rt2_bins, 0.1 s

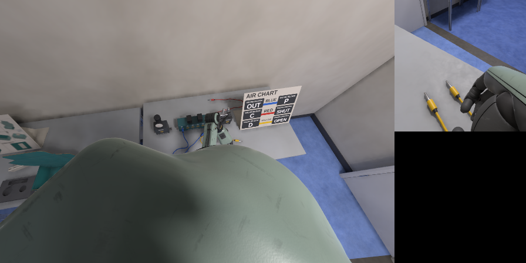R 516 74 941, 50 0 -87, -48 -84 -27, 14, tips 22 32 129, 23 80 130, 8 52 89, -14 48 80. Base. Camera 81 35 1801, 36 25 -90, 57 -82 0

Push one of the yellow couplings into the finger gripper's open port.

0 134 118 119 126 133 125 223 128 128 128 128 128 128 128 128 128 128 128 128 128 128 128
